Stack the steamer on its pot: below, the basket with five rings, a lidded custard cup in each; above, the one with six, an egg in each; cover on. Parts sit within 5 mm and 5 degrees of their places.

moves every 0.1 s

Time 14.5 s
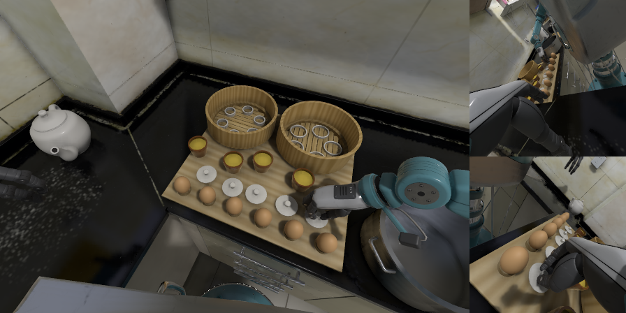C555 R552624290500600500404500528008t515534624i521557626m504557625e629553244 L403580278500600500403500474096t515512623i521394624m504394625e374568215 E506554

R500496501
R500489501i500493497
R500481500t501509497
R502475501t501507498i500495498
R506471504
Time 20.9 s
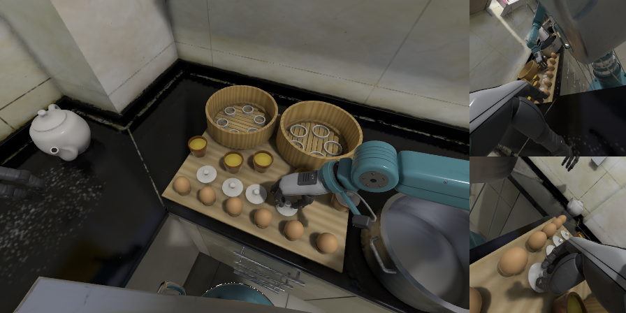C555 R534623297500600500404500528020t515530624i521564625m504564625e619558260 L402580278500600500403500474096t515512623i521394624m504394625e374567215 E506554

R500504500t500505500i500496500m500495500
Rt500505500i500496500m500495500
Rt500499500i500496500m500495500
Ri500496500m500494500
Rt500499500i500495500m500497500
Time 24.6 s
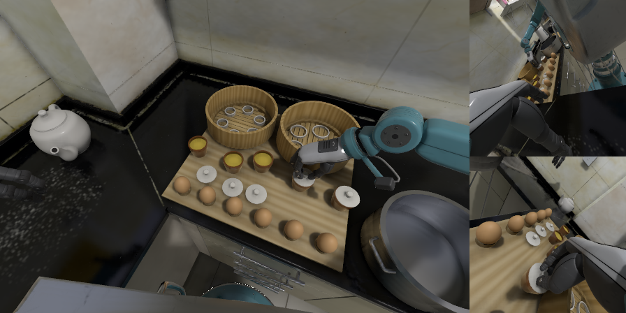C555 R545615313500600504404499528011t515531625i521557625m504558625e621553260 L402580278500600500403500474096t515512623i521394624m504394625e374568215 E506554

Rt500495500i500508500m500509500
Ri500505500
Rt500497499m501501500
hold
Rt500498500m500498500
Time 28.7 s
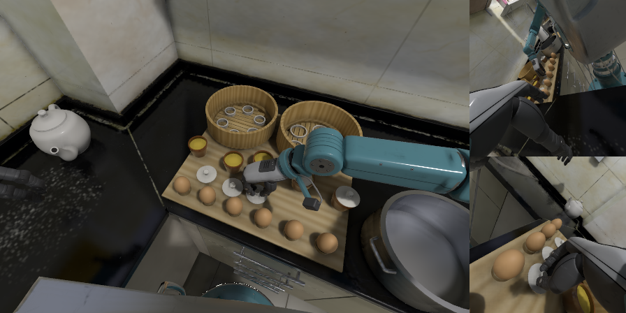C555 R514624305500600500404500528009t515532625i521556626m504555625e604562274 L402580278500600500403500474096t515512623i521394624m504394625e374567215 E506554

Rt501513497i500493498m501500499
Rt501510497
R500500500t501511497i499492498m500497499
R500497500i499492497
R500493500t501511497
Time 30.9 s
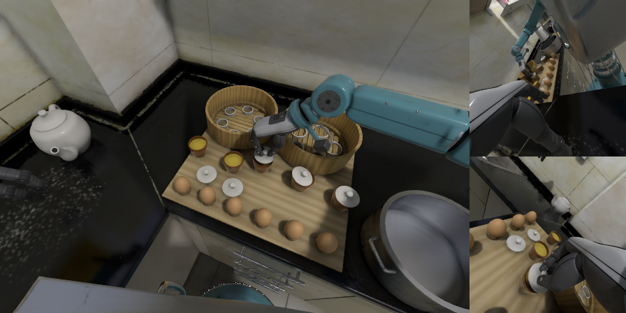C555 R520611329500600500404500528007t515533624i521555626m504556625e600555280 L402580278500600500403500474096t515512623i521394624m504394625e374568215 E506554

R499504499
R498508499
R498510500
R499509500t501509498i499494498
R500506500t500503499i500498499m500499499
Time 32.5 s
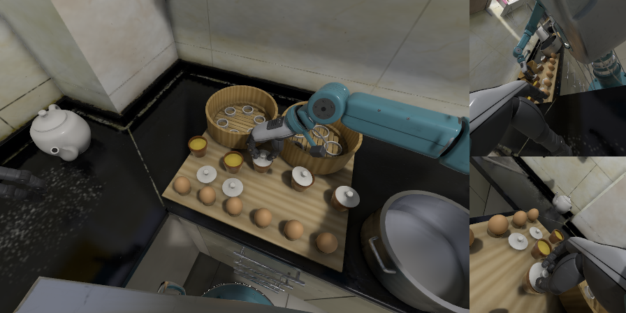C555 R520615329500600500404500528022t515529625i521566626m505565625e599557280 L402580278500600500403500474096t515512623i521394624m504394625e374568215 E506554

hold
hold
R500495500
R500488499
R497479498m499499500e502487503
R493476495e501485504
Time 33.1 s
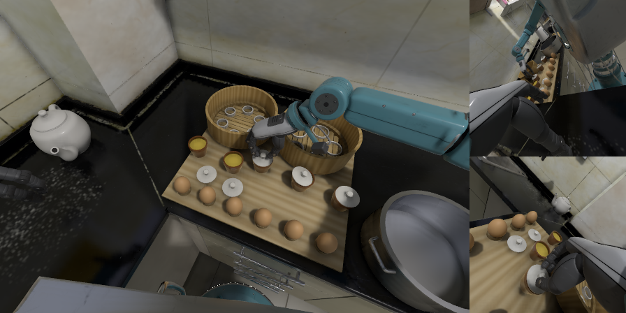C555 R519610328500600500404500528021t515529625i521564626m504566626e599555280 L402580278500600500403500474096t515512623i521394624m504394625e374568215 E506554

R485485488
R476499480m500499500
R467510473
R463516469
R466520471
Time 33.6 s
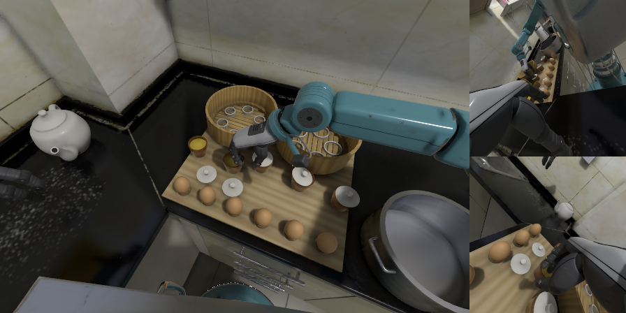C555 R508609319500600500404500528020t515529625i521564626m504565626e595555283 L402580278500600500403500474096t515512623i521394624m504394625e374568215 E506554

R473520477
R484518486
R493514494
R499509499
hold
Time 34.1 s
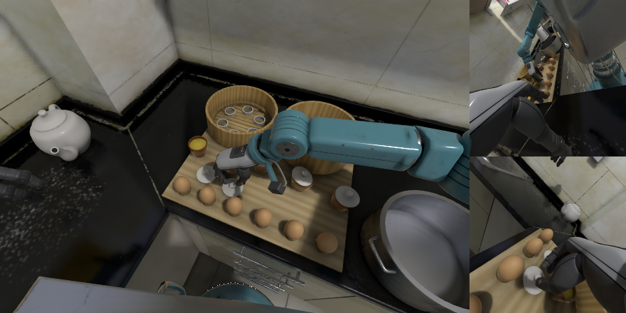C555 R498618311500600500404500528020t515529625i521564626m504564626e590560283 L402580278500600500403500474096t515512623i521394624m504394625e374567215 E506554

hold
hold
R500506500
R500512499
R500515499
R500514500t500504500i500497500m500497500e498503500
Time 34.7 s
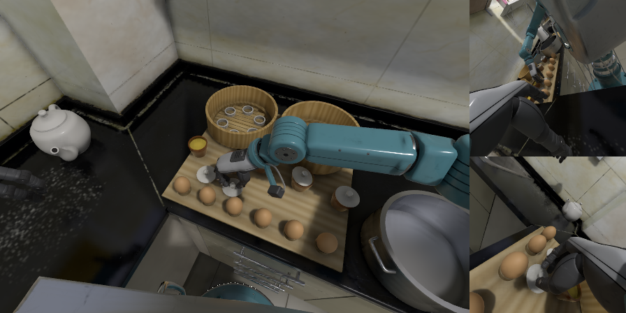C555 R499622310500600500404500528020t515529625i521564626m504564626e590562283 L402580278500600500403500474096t515512623i521394624m504394625e374568215 E506554

R500509500t500506500i500495500m500494500e498501501
R500504500t500506500i500494500
Rt500506500i500494500m500494500
Rt500501499i500494500m500494500
R501503500i500494500m500494500
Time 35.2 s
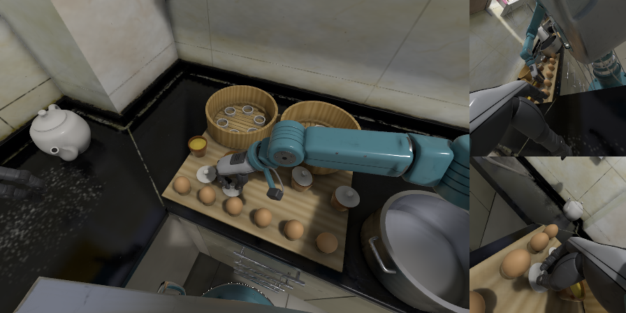C555 R498624311499600500404499528010t515533625i521557626m504557626e589562283 L402580278500600500403500474096t515512623i521394624m504394625e374567215 E506554

Rt500505499i500498499m500499500
Rt500511498i500497498m500500499
Rt501515496i499495497m501500499
Rt501516495i499493497m501498498
R501501500t501514495i499492497m500496498
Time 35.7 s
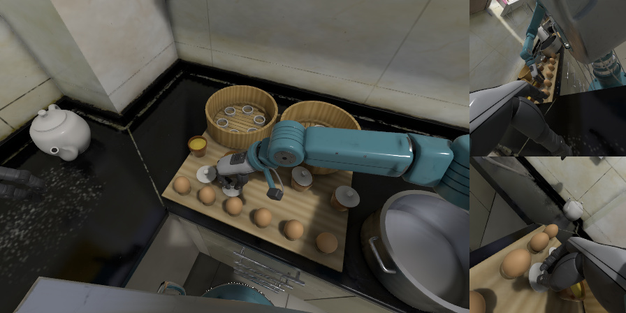C555 R498624311499600500404499528008t515534625i521557626m504557625e589563283 L402580278500600500403500474096t515512623i521394624m504394625e374568215 E506554

R501497500t501513496
R500490500
R500481500
R500473502t501509498i500494498m501497499
R500468504
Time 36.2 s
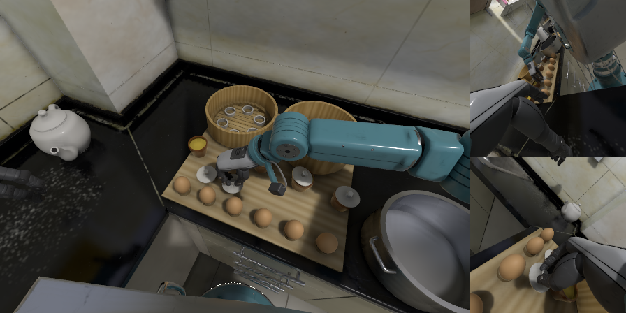C555 R499619310500600500404500528007t515535625i521557625m503557625e590559284 L402580278500600500403500474096t515512623i521394624m504394625e374567215 E506554

R500469510
R500476517i499494498
R500485525
R501493531
R501500531
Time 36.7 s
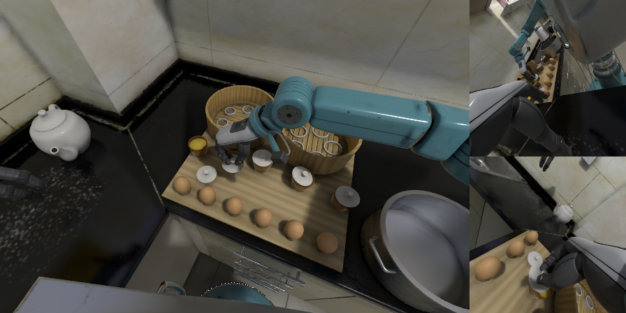C555 R499607319500600500404500528007t515535625i521557626m504557625e588553286 L402580278500600500403500474096t515512623i521394624m504394625e374567215 E506554

R501506524t501510497i499493498
R501509515t501511496m500496498
R500509507t501513496i499492497
R500507503t501509498i499494498
Rm500497499
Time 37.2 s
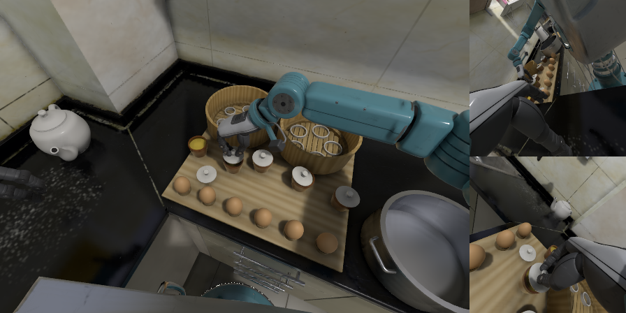C555 R499610328500600500404500528007t515535625i521557626m504557625e584556287 L402580278500600500403500474096t515512623i521394624m504394625e374567215 E506554

R500501500t501509497
hold
hold
R500504499
R499508498e499500500
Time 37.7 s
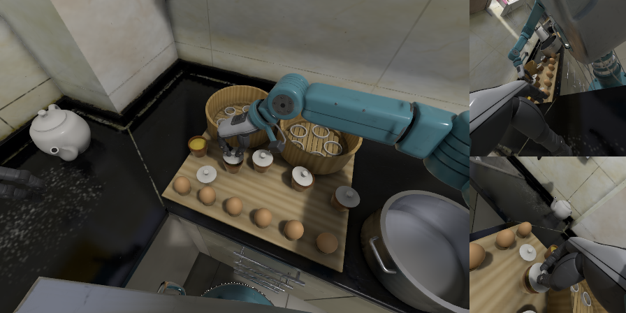C555 R499611328500600500404500528008t516535625i521557626m504557625e584556287 L402580278500600500403500474096t515512623i521394624m504394625e374567215 E506554

R499510498
R499509499t500507498i500495498
R500506500t500502500i500498500m500499500
R500503500t500499500i500501500m500501500
Rt500499500i500502500m500502500
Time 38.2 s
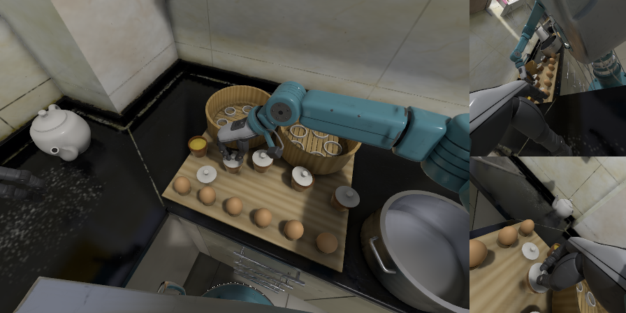C555 R499614328499600500404499528009t515533625i521557626m504557625e584557287 L402580278500600500403500474096t515512623i521394624m504394625e374568215 E506554

Rt500499500i500503500m500503500
Rt500498500i500503500m500503500
Rt500495499i500508500m500506500
Rt500496499i500508500m500507500
Ri500507500
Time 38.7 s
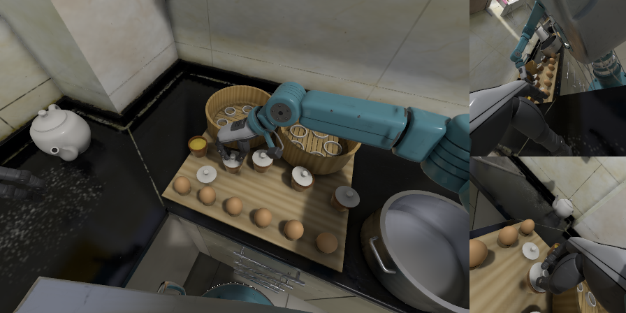C555 R499615328500600500404500528019t515529624i521564626m504563625e584557287 L402580278500600500403500474096t515512623i521394624m504394625e374568215 E506554

Rt500499500i500502500m501505501
Rt500501500i500499500
Rt500501500i500498500
hold
Rm500500501
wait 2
R500496500m500499500
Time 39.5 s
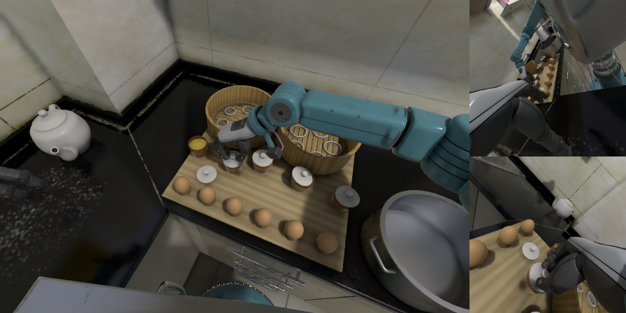C555 R499615328500600500404500528021t515529624i521565626m505566626e584557287 L402580278500600500403500474096t515512623i521394624m504394625e374568215 E506554

R501490500
R503480500m499498500
R507474498
R518477495500500502500
R530487491500500505500
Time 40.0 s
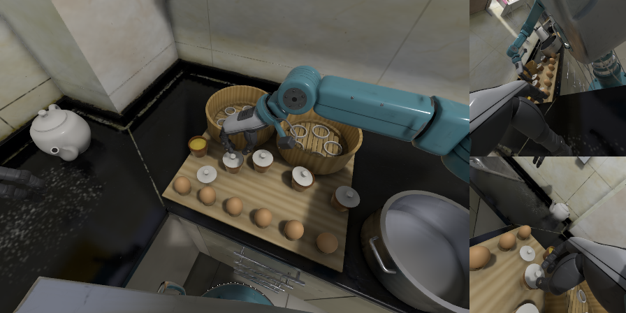C555 R504605326498600500404498528020t515529624i521565626m504564626e589553286 L402580278500600500403500474096t515512623i521394624m504394625e374568215 E506554

R542495488500500507500
R549500485500500508500e549504468
R552501484501500508500
R553501484500500508500
R552501485500500508500
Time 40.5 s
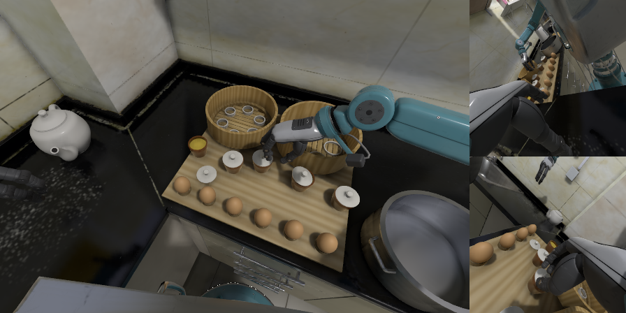C555 R529604318483599501405484528020t515529624i521565626m504564626e612555269 L402580278500600500403500474096t515512623i521394624m504394625e374568215 E506554

R549502486500500508500
R541503488500499507500
R532504490500499505500
R519508494
R509510498
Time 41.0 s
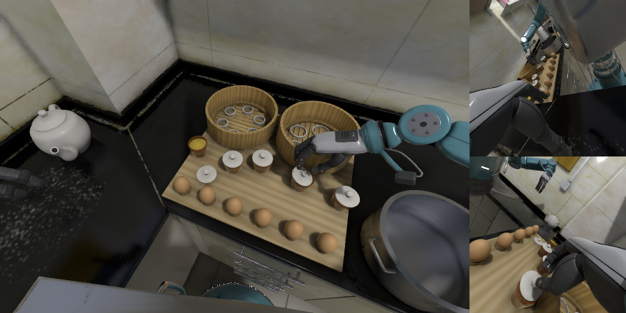C555 R545607313474597502407475528020t515529624i521565626m504564626e624557253 L402580278500600500403500474096t515512623i521394624m504394625e374568215 E506554

R502507500500500500500
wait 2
R500500500
hold
R500503500
R500508500
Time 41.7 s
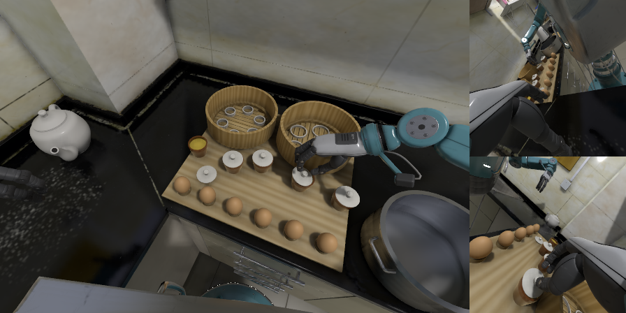C555 R546608313474597502407475528020t515529624i521565626m504564626e624558253 L402580278500600500403500474096t515512623i521394624m504394625e374568215 E506554

R500512500e499501502
R500513500
R500510500t500504500i500495500m500494499
R500506500
R500503500t500504500i500494500m501494500
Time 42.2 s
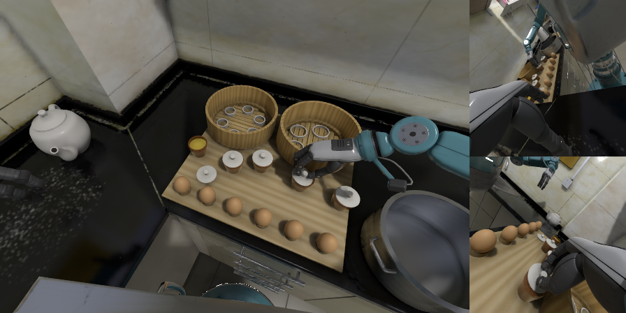C555 R546613313474597502407475528014t515532624i521561626m504560625e623559253 L402580278500600500403500474096t515512623i521394624m504394625e374567215 E506554

Rt500504500i500494500m501495500
Rt500499500i500494500m500495500
Rt500501500i500498500m500499500
Rt500506498i500497498m500500499
Rt501511497i500496498m500499499
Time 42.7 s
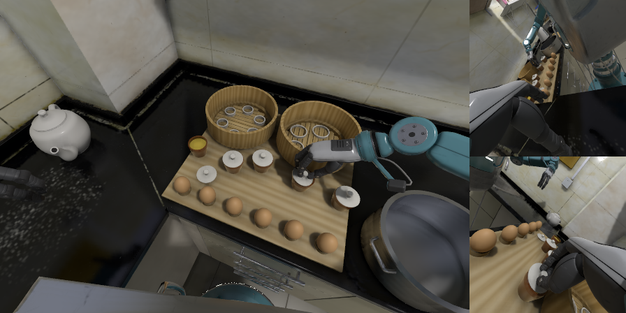C555 R545613313474597502407475528010t515532625i521557626m504556626e623559253 L402580278500600500403500474096t515512623i521394624m504394625e374567215 E506554

Rt501512496i500494497m500497498
Rt501507498i500496498m500498499
R500496500
R500492500
R500487500499500499500i499495499
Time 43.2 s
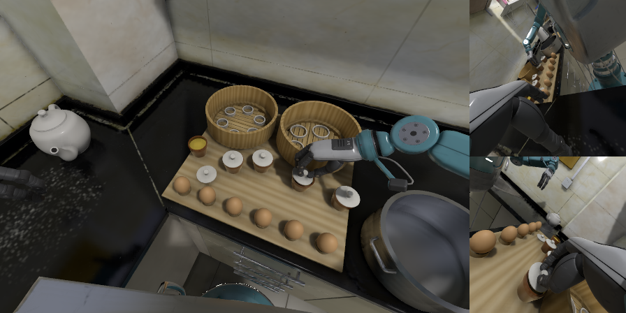C555 R545612313474597502407475528008t516534624i522557625m504557625e623558253 L402580278500600500403500474096t515512623i521394624m504394625e374567215 E506554

R500486500499500498500
R499490500499500492500
R498497499499500486500
R496500500499500484500
R497502500499500484500
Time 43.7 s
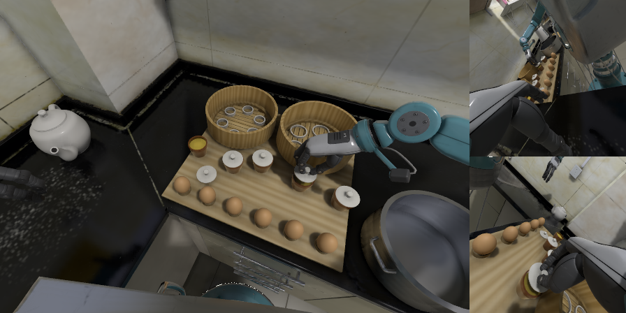C555 R545608313491600500404491528008t516534624i521557626m504557625e622554258 L402580278500600500403500474096t515512623i521394624m504394625e374567215 E506554

R499504500500500490500
R500506500
R500505500
R500502500
hold
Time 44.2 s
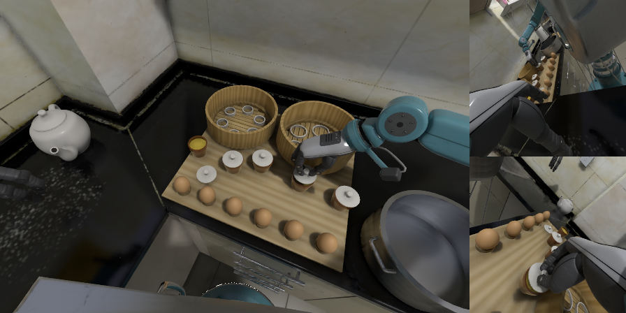C555 R545610313500600500404500528008t516534624i521557626m504557625e621553260 L402580278500600500403500474096t515512623i521394624m504394625e374567215 E506554

R500500500
hold
R500502500
R501506501
R501509501
R500510500
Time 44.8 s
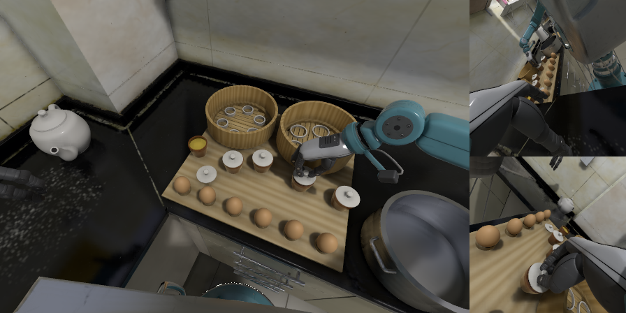C555 R546613313500600500404500528008t516534624i521557626m504557625e620554260 L402580278500600500403500474096t515512623i521394624m504394625e374567215 E506554

R500508500t500503499i500497499m500499499
R500504500t501500500i500499500m500499500
Rt500499500i500501500m500501500
R500501500500500499500t500499500i500503500m500502500
Rt500498500i500503500m500503500
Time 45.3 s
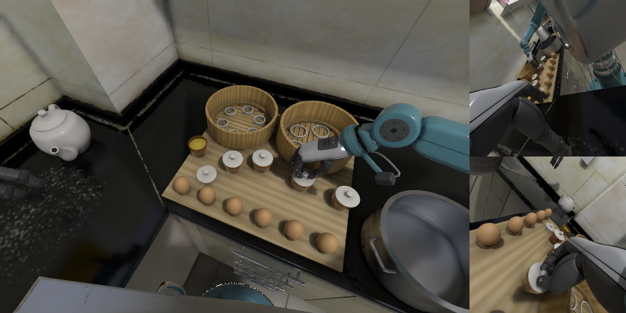C555 R546614314500600500404500528011t516532624i521558625m504558625e620555260 L402580278500600500403500474096t515512623i521394624m504394625e374567215 E506554

Rt500498500i500504500m500504500
Rt500497499i500506500m500505500
Rt500499499m500505500
hold
Rt500501500i500500501
Rm500501501
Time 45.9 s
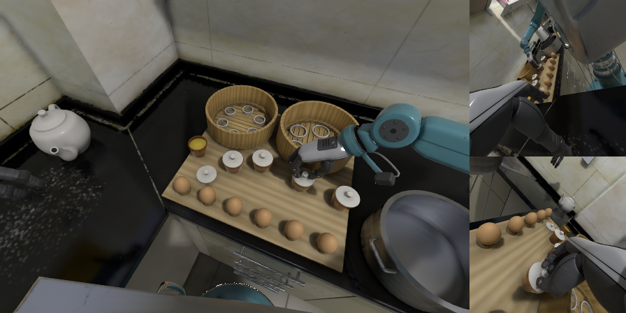C555 R546615313500600500404500528019t515530623i521564625m504564625e620555260 L402580278500600500403500474096t515512623i521394624m504394625e374567215 E506554

Ri500499500m500500501
Rm500499500
Rm500498500
hold
hold
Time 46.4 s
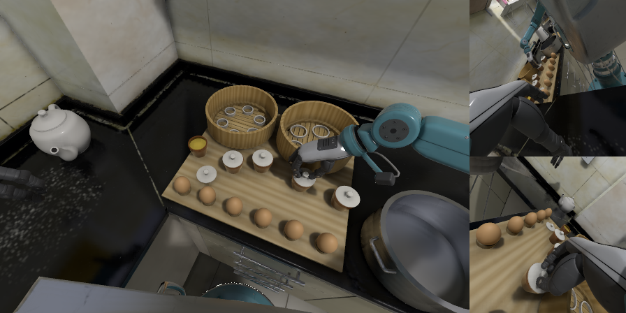C555 R546614313500600500404500528018t515530624i521563625m504563625e620555260 L402580278500600500403500474096t515512623i521394624m504394625e374567215 E506554

hold
R500496500
R500489500
R499478500i500501500m500501500
R497472500t500499501i500502500e502486503
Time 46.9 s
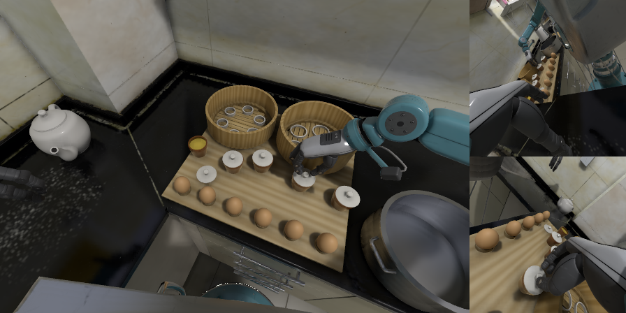C555 R545608313500600500404500528018t515530624i521564625m504563625e620553260 L402580278500600500403500474096t515512623i521394624m504394625e374567215 E506554

R489476501i500501500
R478485503m500501500
R465496505
R457505506
R451510506
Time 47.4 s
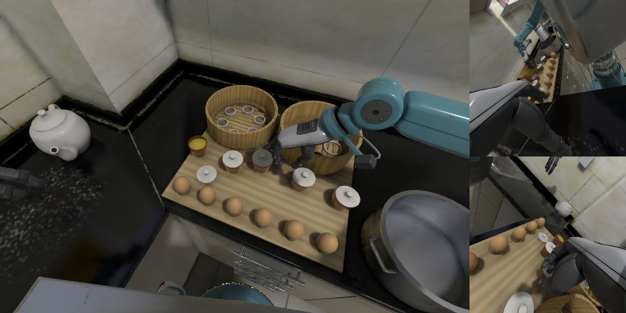C555 R530604315500600500404500528020t515529625i521564625m504564625e614552269 L402580278500600500403500474096t515512623i521394624m504394625e374567215 E506554

R448510506e465507529
R447510506e462506528
R448510506
R448511506
R448511506
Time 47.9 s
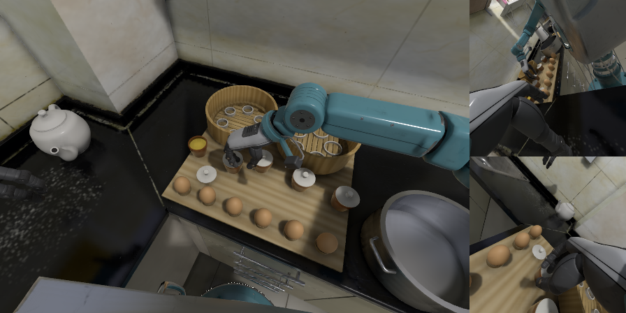C555 R502610319501600500404501528020t515529625i521564625m504564625e593556283 L402580278500600500403500474096t515512623i521394624m504394625e374567215 E506554

R448511506
R451511506
R458510505e461504509
R467510504
R480510503
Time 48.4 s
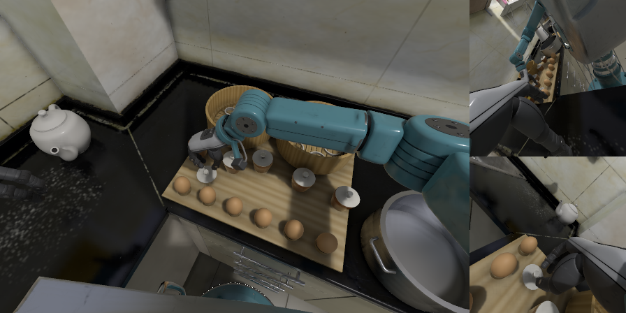C555 R482615321501600500404501528020t515529625i521564625m504564625e572560289 L402580278500600500403500474096t515512623i521394624m504394625e374567215 E506554

R491511501
R498507500
hold
hold
R501506500
R500512499
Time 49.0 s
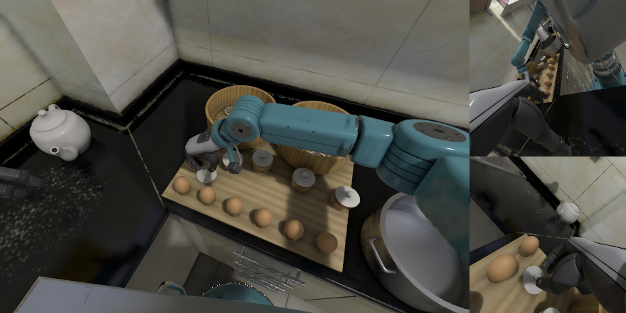C555 R479618321500600500404500528020t515529625i521564625m504564625e569562289 L402580278500600500403500474096t515512623i521394624m504394625e374568215 E506554

R500515499
R500514499t500503500i500497500m500497500
R500509500t500506500i500495500m500495500
R500505500i500495500m500495500
Rt500505500i500494500m500495500
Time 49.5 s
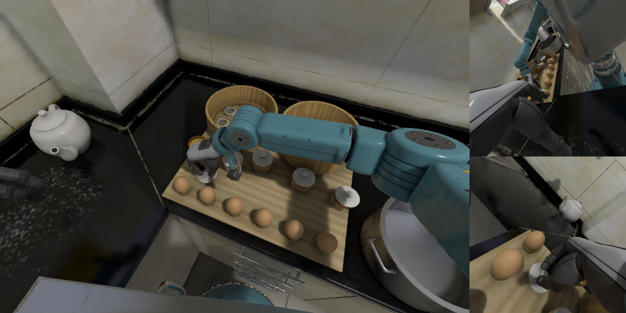C555 R479624321500600500404500528013t515533625i521560626m504561625e568565288 L402580278500600500403500474096t515512623i521394624m504394625e374568215 E506554

Rt500500499i500494500m500494500
Ri500494500
Ri500495500m500495500
Rt500507499i500497499m500500499
Rt500512498i499496498m500500499
